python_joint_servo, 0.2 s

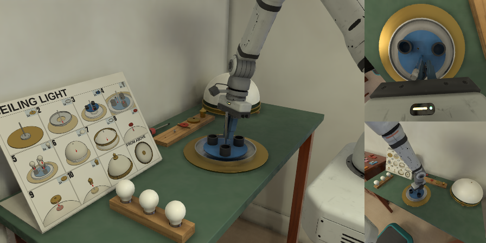R joints 18 39 115 23 27 70, 528 -110 57, 6 16 -98, 95 -32 1, 8. Torso joints 516. Base. Camera -10 744 497, 61 -70 -37, -76 -65 -1
arm.servo_j([0.313, 0.682, 2.007, 0.394, 0.475, 1.226])
arm.gripper.move(0.008)
torso.move(0.516)
base.move(0.000, 0.000, 0.000)

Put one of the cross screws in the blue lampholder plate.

arm.servo_j([0.309, 0.704, 2.003, 0.396, 0.460, 1.220])
arm.gripper.move(0.006)
